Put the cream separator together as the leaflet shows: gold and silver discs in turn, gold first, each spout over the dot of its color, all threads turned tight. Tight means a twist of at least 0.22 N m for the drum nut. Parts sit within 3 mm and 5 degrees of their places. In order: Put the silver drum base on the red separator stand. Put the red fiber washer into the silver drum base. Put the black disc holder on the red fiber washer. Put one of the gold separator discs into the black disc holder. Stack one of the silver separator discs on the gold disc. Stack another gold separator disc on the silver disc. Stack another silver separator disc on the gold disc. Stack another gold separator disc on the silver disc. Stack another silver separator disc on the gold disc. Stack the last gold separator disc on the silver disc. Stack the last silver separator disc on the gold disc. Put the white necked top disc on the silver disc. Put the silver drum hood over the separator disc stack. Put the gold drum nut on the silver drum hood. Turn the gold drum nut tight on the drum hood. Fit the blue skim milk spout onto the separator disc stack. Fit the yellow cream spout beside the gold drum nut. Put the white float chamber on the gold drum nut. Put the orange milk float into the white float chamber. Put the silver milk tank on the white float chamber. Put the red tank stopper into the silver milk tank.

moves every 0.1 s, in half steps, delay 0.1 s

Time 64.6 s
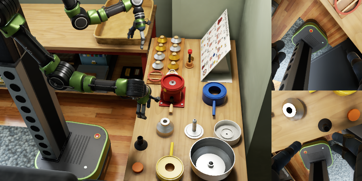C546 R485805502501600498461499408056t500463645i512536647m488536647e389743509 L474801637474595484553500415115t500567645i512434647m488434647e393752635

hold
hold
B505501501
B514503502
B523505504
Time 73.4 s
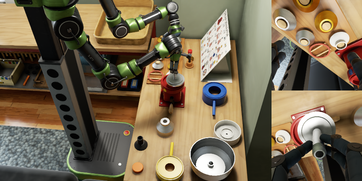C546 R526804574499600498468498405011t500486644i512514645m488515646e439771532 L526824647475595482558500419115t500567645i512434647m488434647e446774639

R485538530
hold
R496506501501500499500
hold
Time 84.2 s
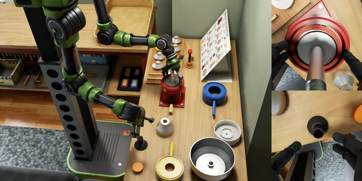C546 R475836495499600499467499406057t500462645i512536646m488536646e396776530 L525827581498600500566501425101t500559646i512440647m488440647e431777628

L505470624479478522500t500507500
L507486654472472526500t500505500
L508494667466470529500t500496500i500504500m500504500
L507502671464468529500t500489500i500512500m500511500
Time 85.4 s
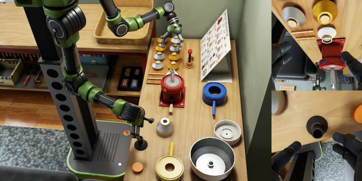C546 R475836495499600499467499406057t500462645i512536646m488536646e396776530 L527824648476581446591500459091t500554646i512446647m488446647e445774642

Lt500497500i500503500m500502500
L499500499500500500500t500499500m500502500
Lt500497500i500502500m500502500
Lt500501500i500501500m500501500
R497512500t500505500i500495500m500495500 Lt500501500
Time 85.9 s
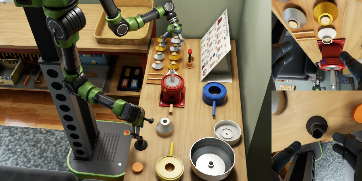C546 R475836495499600499467499406057t500462645i512536646m488536646e396776530 L527824648476581446591500459085t500551646i512449647m488449647e446774643

R497528500499498499500
R497550500t500505500i500495500m500495500
R497566497500498500500t500505500i500495500m500495500
R497572497t500505500i500495500m500495500
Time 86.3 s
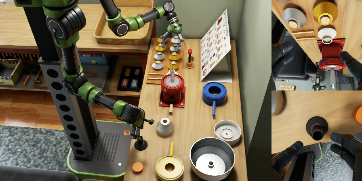C546 R475840495500600498468498405048t500467645i512532646m488532646e396776530 L527824648476581446591500459085t500552646i512449647m488449647e446774643

R497566497t500505499
R497550500t500503500
R497528500t500509500i500490500m500490500
R497512500499502499500t500511500i500488500m500488500
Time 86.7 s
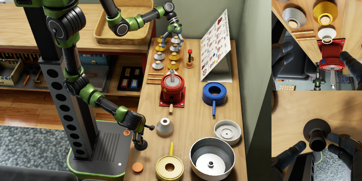C546 R475851495499600499468499405038t500472645i512528646m488528646e398776529 L527824648476581446591500459085t500552646i512449647m488449647e446774643

Rt500505499i500496499m500496499
Rt500511496i500491497m500491497
Rt500519492i500486495m500486495
Rt500519492i500485495m500485495
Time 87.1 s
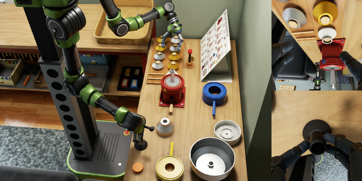C546 R475852495499600498467498405024t500480645i512520646m488521646e397776529 L527824648476581446591500459085t500552646i512449647m488449647e446774643

Ri500485495m500484495
hold
hold
R502478507500498500500m500484494
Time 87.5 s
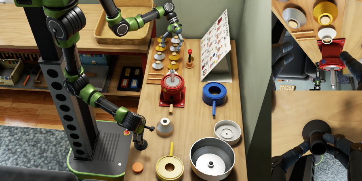C546 R475852495499600498467498405021t500481644i512519646m488520646e397776529 L527824648476581446591500459085t500552646i512449647m488449647e446774643

R509456520
R525430546501494499500
R539418572501492499500
R551412591500488500500
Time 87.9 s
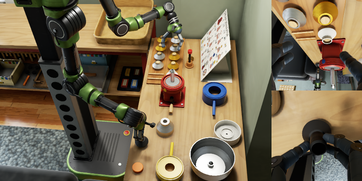C546 R477846498500600498469498405021t500481644i512519646m488520646e396776529 L527824648476581446591500459085t500552646i512449647m488449647e446774643

R557412602500488500500
R560414608501486501500
R562416611503486500500
R564416612503486500500
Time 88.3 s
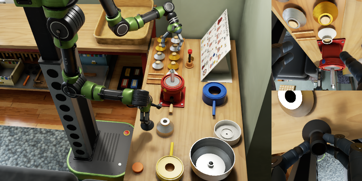C546 R486831515499600498476497403021t500481644i512519646m488520646e396776525 L527824648476581446591500459085t500552646i512449647m488449647e446774643

R565418614501486499500
R564420615501486499500
R565422616501484499500
R565424616503484500500
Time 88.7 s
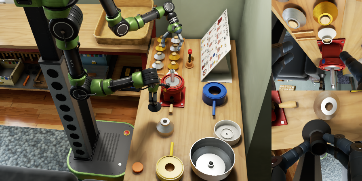C546 R498816534500600498484498401021t500481644i512519646m488520646e406777522 L527824648476581446591500459085t500552646i512449647m488449647e446774643

R565424616503486500500
R567428618503486500500
R567430618501486499500
R565436616500488500500
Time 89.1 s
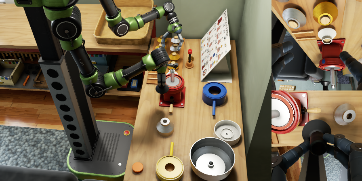C546 R509803555500600498493498400021t500481644i512519646m488520646e424776524 L527824648476581446591500459085t500552646i512449647m488449647e446774643

R563446614500488500500
R554468597501490499500
R541490576501492499500 L496500499
R522502544
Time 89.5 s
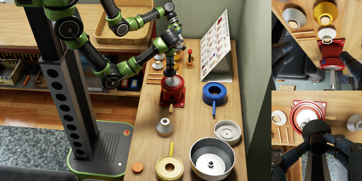C546 R521794574500600498500498400021t500481644i512519646m488520646e441770533 L527824648476581446591500459085t500552646i512449647m488449647e446774643

hold
hold
hold
hold
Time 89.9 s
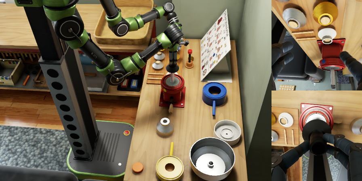C546 R524794580500600498502498400021t500481644i512519646m488520646e445768536 L527824648476581446591500459085t500552646i512449647m488449647e446774642

hold
R497522500499500499500
R497544503496500499500
R496566501494500500500
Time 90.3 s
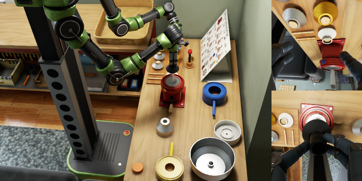C546 R524796580500600498502498400021t500481644i512519646m488520646e444768535 L527824648476581446591500459085t500552646i512449647m488449647e446774642

R496576501
R496584499
R496586499
R496578499
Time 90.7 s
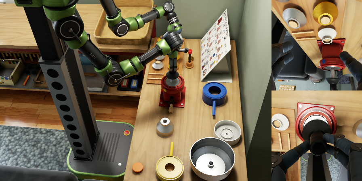C546 R524809580500600495502495400021t500481644i512519646m488520646e442770535 L527824648476581446591500459085t500552646i512449647m488449647e446774642

R496564499
R496542499t500516494m500483494
hold
hold
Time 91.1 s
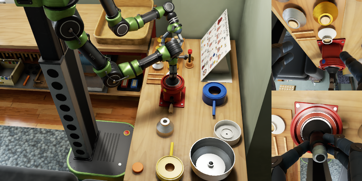C546 R524819580500600495502495400021t500481644i512519646m488520646e440770534 L527824648476581446591500459085t500552646i512449647m488449647e446774642

hold
Rt500513496i500489497m500487496 L489510523508506497500
R497502500500502500500t500504499i500496499m500496499 L480522550517512491500
Rt500499500i500501500m500501500 L470534580529522484500
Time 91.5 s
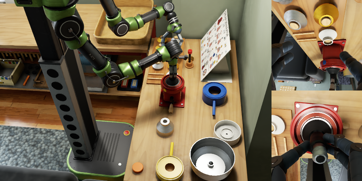C546 R524819580500600496502496400022t500481644i512519646m488520646e440770534 L527825650476582449591500458086t500552646i512449647m488449647e446774643

R496498499499500499500t500498500i500502500m500502500 L462542600538530478500
R496474496t500497500i500503500m500503500 L459546611543536475500
R494446489500500500500t500496500i500504500m500504500 L456548614545538471500
R487420459503504500500t500487501i500513500m500512500 L456548614545536468500
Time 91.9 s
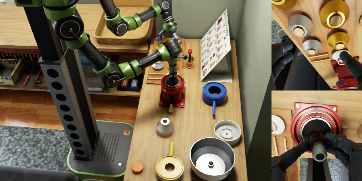C546 R524817580501600495502495400028t500478644i512523646m488523646e440770534 L521833667480594472582500443086t500552646i512449647m488449647e444774644

R478416425503508500500t500486501i500513500m500513500 L455548612541536467500
R466442386503510500500t500489501 L459542600534530471500
R460476361501510501500t500497500i500502500m500502500 L467534580525524477500
R455512348501510501500t500492500i500508500m500508500 L480522550517514486500
